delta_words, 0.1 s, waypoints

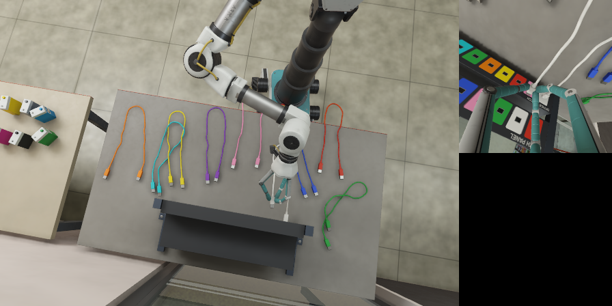R 160 1094 54, -9 80 -59, 99 2 -12, 7, tips 0 -19 199, 5 2 198, -4 3 197. Base. Camera 1218, 0 98 20, 100 0 0

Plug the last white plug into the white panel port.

R right 9 up 55 near 22 cw 2 close 1t500520494i489483492m511485493 B500500500
